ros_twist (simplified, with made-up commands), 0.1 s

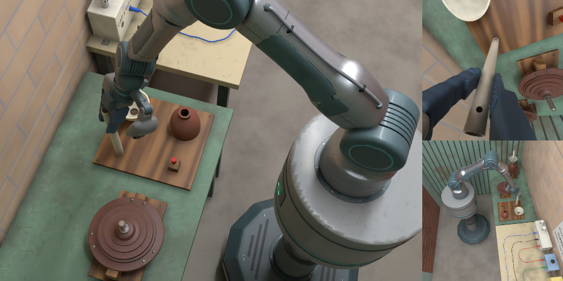R 629 -24 931, 27 30 -92, -74 68 0, 22. Camera 270 490 2063, 8 -43 -90, -97 -24 3

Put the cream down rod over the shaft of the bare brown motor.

twist: {linear: {x: 0.002, y: 0.000, z: 0.049}, angular: {x: 0.00, y: 0.00, z: 0.00}}
gripper: {position: 0.000}
